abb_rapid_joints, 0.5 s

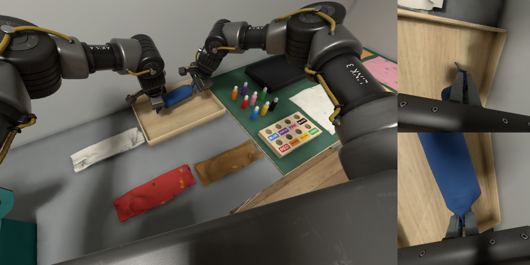R joints 95 19 -112 72 -48 2 39, 703 -136 84, 35 24 -91, 88 25 41, 7. L joints 98 -3 -117 72 -65 -8 85, 655 37 83, 40 7 -91, 90 13 41, 5. Torso joints 704. Base. Head -14 55. Camera 120 -18 589, 56 -14 -82, -24 -97 0
T_ROB_R: MoveAbsJ [94.8,19.1,-112.1,72.2,-48.0,1.7,38.8], vmax, fine, tool0;
T_ROB_R: g_MoveTo 6.7;
T_ROB_L: MoveAbsJ [98.3,-3.2,-117.0,71.7,-64.7,-8.0,84.9], vmax, fine, tool0;
T_ROB_L: g_MoveTo 5.4;
Set_torso [703.9];
Set_base [0.0,0.0,0.0];
Set_head [-14.0,55.1];

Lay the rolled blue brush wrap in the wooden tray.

T_ROB_R: MoveAbsJ [93.6,17.6,-112.6,68.7,-46.9,2.2,37.3], vmax, fine, tool0;
T_ROB_R: g_MoveTo 4.4;
T_ROB_L: MoveAbsJ [97.2,-3.3,-117.9,69.2,-63.2,-8.1,82.9], vmax, fine, tool0;
T_ROB_L: g_MoveTo 0.0;
Set_base [0.1,0.0,0.0];
